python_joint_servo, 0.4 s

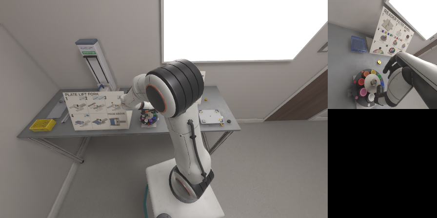R joints -24 16 120 -69 62 104, 559 67 94, 2 -4 -100, 50 -87 4, 28, tips 23 31 158, 23 100 158, 9 61 99, -14 57 86, -31 57 78. Torso joints 503. Base. Camera 15 133 767, 62 -20 -76, -31 -95 0
arm.servo_j([-0.417, 0.285, 2.103, -1.209, 1.075, 1.818])
arm.gripper.move(0.028)
arm.move_thumb(0.023, 0.031, 0.158)
arm.move_index(0.023, 0.100, 0.158)
arm.move_middle(0.009, 0.061, 0.099)
arm.move_ring(-0.014, 0.057, 0.086)
arm.move_little(-0.031, 0.057, 0.078)
torso.move(0.503)
base.move(0.000, 0.000, 0.000)

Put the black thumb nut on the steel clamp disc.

arm.servo_j([-0.284, 0.177, 2.256, -1.269, 0.926, 1.820])
arm.gripper.move(0.031)
arm.move_thumb(0.023, 0.031, 0.156)
arm.move_index(0.023, 0.103, 0.158)
arm.move_middle(0.009, 0.062, 0.105)
arm.move_ring(-0.014, 0.057, 0.091)
arm.move_little(-0.030, 0.056, 0.085)
